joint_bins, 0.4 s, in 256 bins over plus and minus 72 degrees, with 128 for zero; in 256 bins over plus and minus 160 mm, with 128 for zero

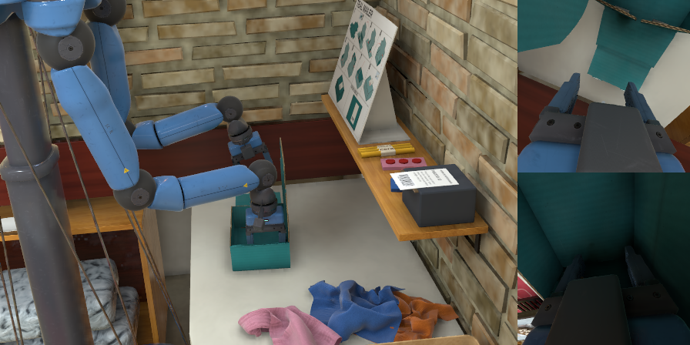R joints -23 9 80 0 -89 -68, 460 -57 34, 0 0 -100, 100 0 0, 70. L joints 3 -8 113 -2 -88 -88, 451 245 121, 30 5 -95, -95 -9 -31, 78. Torso joints 745. Base. Camera 445 -1567 946, 0 91 -41, 100 -3 -6

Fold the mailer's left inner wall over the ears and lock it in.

128 128 128 128 128 128 191 148 120 128 134 155 114 211 128 128 128 128
